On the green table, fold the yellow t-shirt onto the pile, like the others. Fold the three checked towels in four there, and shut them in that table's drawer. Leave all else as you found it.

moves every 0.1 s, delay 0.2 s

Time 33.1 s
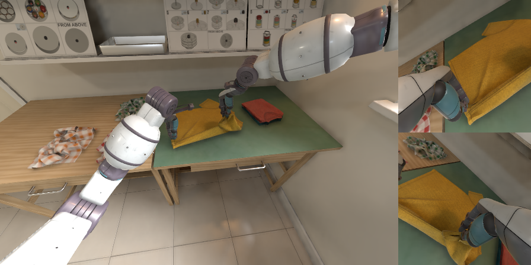C546 R538609391509597479462523590000t521556651i533566655m506567654e619497311 L469625364507597479531477408000t518451648i526440653m505442652e406623277 E491546

Lt501509502i501496502m500496502
Lt500511503i500494502m500496502
Li500495502
Lt501493499i499505498m500502499
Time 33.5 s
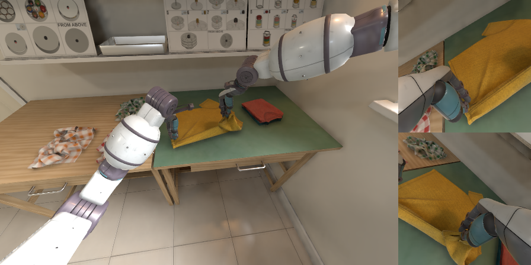C546 R538609391509597479462523590000t521556651i533566655m506567654e619497311 L469625364507597479531477408000t520456649i531439654m505438653e406623277 E491546

Lt503477492i498516492m501508496
Lt504468488i498522489m501511495
Lt503478491i499515492m501507496
Lt503487495i499509496m500502499
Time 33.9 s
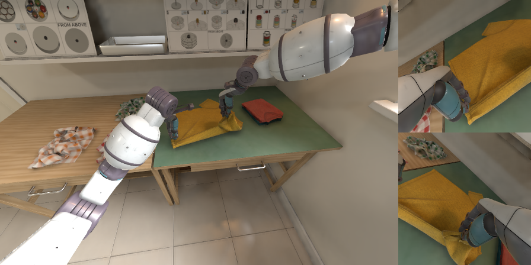C546 R538609391509597479462523590000t521556651i533566655m506567654e619497311 L469625364507597479531477408000t520452649i531442653m506441652e406623277 E491546

Lt503494498i504506498m500499500
Lt503502500i505501500m500498501
Lt501509502i501496502m500496502
Lt500512502i500494502m500496502
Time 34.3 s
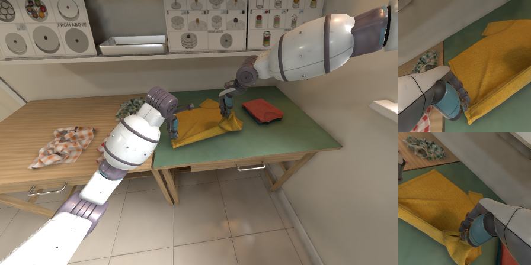C546 R538609391509597479462523590000t521556651i533566655m506567654e619497311 L469625364507597479531477408000t520451649i531440653m506440652e406623277 E491546

hold
Lt501494499i500505498m500502499
Lt503477493i499516493m501507496
Lt504468488i498521489m501510494
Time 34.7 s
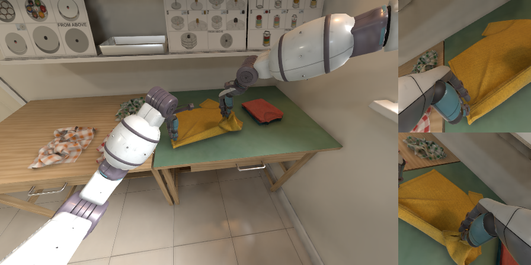C546 R538609391509597479462523590000t521556651i533566655m506567654e619497311 L469625364507597479531477408005t520462650i531435655m506437654e406623277 E491546

Lt503476490i498516492
Lt503485494i498511494m500504498
Lt504492497i503508497m500501500
Lt503500500i504504499m500499501
